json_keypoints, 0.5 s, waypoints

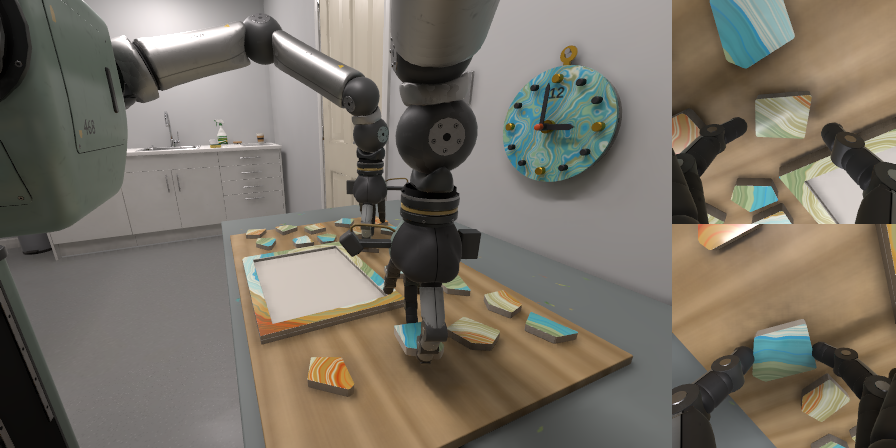R 473 -242 60, 0 1 -100, 38 93 1, 46, tips 0 -34 145, 23 94 136, 0 30 147, -23 94 136. L 586 108 50, 0 1 -100, -57 -82 0, 62, tips 0 41 145, 23 -101 131, 0 -38 147, -23 -101 131. Base. Camera 268 -501 305, 34 89 -31, 93 -36 -2
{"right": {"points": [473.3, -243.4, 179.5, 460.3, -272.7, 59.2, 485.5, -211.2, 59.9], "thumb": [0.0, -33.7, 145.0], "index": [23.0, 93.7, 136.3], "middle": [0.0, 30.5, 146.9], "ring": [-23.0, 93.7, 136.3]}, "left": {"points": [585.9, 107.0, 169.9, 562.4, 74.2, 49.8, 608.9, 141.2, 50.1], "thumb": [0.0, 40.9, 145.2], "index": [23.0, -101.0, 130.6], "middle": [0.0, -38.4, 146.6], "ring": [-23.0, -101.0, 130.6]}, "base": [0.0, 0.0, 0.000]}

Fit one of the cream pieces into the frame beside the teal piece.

{"right": {"points": [433.3, -140.3, 200.9, 424.4, -161.9, 80.4, 441.5, -113.0, 81.5], "thumb": [0.0, -30.0, 144.3], "index": [23.0, 90.7, 138.3], "middle": [0.0, 25.1, 145.9], "ring": [-23.0, 90.7, 138.3]}, "left": {"points": [586.0, 107.4, 169.8, 562.4, 74.5, 49.7, 609.0, 141.5, 50.0], "thumb": [0.0, 40.6, 145.2], "index": [23.0, -103.3, 128.4], "middle": [0.0, -38.7, 146.6], "ring": [-23.0, -103.3, 128.4]}, "base": [0.0, 0.1, 0.000]}
